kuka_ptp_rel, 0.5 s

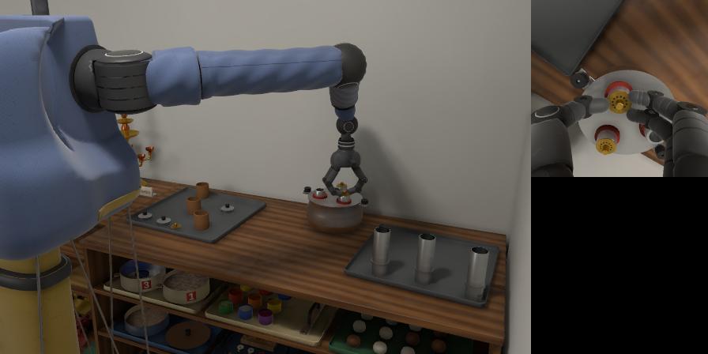R joints 94 45 -118 72 -67 10 -8, 882 -508 145, 1 0 -100, -58 81 -1, 26, tips 0 -26 159, 15 22 160, -15 22 160. Torso joints 826. Base. Camera -838 -1066 823, 84 43 -32, 46 -89 -1

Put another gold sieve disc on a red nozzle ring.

PTP_REL {A1 0.11, A2 -0.07, A3 0.04, A4 -0.12, A5 -0.16, A6 0.09, A7 -0.06}
GRIP(30.8)
SET_thumb({thumb_x 0.0, thumb_y -6.0, thumb_z 1.5})
SET_index({index_x 0.0, index_y 5.9, index_z 1.2})
SET_middle({middle_x 0.0, middle_y 5.5, middle_z 0.4})
